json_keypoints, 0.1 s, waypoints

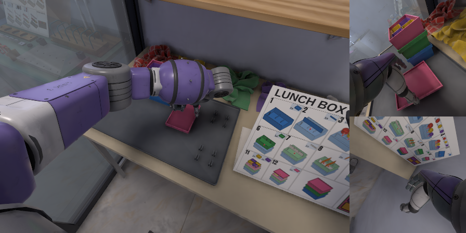R 261 -272 281, -79 -26 -55, 60 -48 -64, 46, tips 15 16 124, 21 78 125, 4 78 125, -12 79 122. L 522 163 49, 0 0 -100, 0 -100 0, 65, tips 16 8 124, 16 -102 124, 6 -44 75, -10 -40 66. Base. Head 24 54. Camera 135 30 567, 54 24 -81, 41 -91 0
{"right": {"points": [355.8, -241.8, 347.9, 240.8, -256.6, 302.6, 280.7, -288.3, 260.1], "thumb": [15.1, 16.4, 123.8], "index": [21.0, 77.6, 125.4], "middle": [4.1, 77.7, 125.0], "ring": [-12.4, 78.6, 121.8]}, "left": {"points": [522.3, 162.7, 169.0, 521.9, 119.9, 49.0, 522.3, 205.3, 48.9], "thumb": [15.6, 7.7, 123.9], "index": [15.5, -101.8, 124.5], "middle": [6.1, -43.6, 74.5], "ring": [-9.9, -40.1, 65.7]}, "base": [0.0, 0.0, 0.000], "head": [0.419, 0.943]}

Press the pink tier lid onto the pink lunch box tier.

{"right": {"points": [355.6, -242.2, 348.0, 240.8, -256.9, 302.3, 280.6, -288.4, 260.1], "thumb": [15.0, 16.7, 124.3], "index": [20.9, 77.8, 125.4], "middle": [4.0, 77.1, 124.2], "ring": [-12.5, 78.7, 121.7]}, "left": {"points": [520.3, 163.5, 157.4, 520.4, 118.0, 37.5, 520.9, 208.7, 37.4], "thumb": [15.6, 12.7, 122.9], "index": [15.5, -105.8, 123.5], "middle": [5.9, -43.5, 74.8], "ring": [-9.9, -40.6, 64.9]}, "base": [0.1, -0.1, 0.000], "head": [0.419, 0.929]}
